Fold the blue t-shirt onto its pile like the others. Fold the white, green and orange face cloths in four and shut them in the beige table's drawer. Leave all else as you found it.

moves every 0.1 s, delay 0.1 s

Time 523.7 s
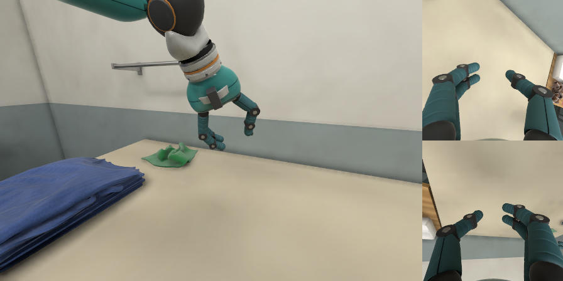C518 R581528268495593537400494504034t500474646i512525647m488525646e619461182 L515524336539582541592461490046t500532646i512469647m488469647e421452318 E533518

hold
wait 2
L499501501
L496502504501500501500
L491503509
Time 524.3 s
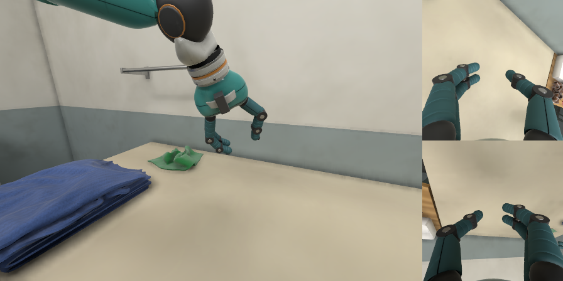C517 R582529267496593537400494505034t500474646i512525647m488525646e619461180 L516524336540582540591461489046t500532646i512469647m488469647e422453319 E534517

L486504515502500502500
L483505519503500503500
L481506520504500503500
L481506520504500503500
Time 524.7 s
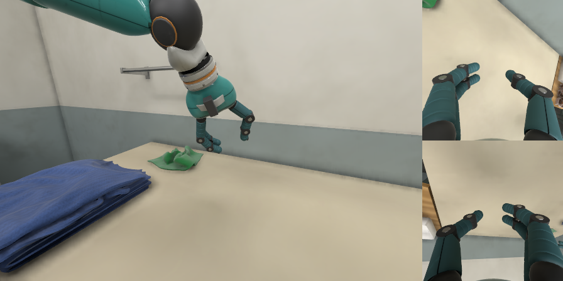C517 R582529267496593537400494505034t500474646i512525647m488525646e619461180 L511526342537582543593464488046t500532646i512469647m488469647e418453318 E534517

L481506520504500503500
L481506521504500503500t500501500i500499500m500499500
L481506521504500503500
L480507520503500503500
